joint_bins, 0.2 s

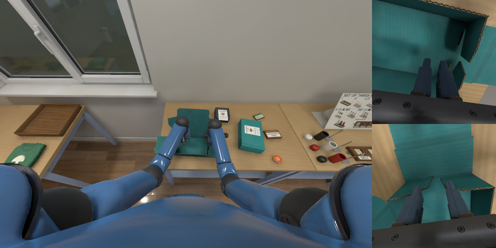R joints -7 12 87 -1 -98 -81, 505 -166 83, 2 -1 -100, -100 4 -2, 40. L joints -24 19 79 0 -98 22, 510 23 96, 1 1 -100, 4 100 1, 14. Torso joints 825. Base. Head 0 55. Camera 94 1 890, 58 0 -82, 0 -100 0

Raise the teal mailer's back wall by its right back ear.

128 128 129 128 128 129 139 141 122 150 127 112 112 1 128 128 128 128 128 128
